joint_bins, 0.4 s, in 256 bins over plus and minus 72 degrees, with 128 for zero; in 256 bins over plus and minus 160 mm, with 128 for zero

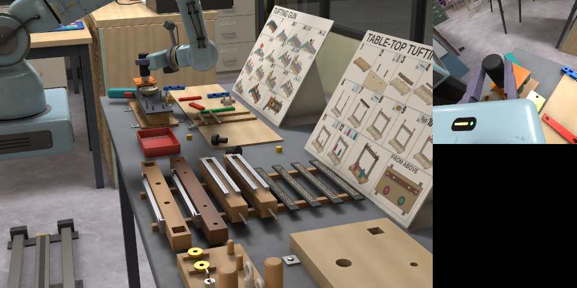R joints -4 63 23 98 24 92 2, 425 315 893, -69 71 -13, 72 70 0, 35. Torso joints 521. Base. Camera 177 -1373 1218, 24 91 -33, 96 -27 -4

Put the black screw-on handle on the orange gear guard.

126 128 128 124 120 132 130 154 128 128 128 128
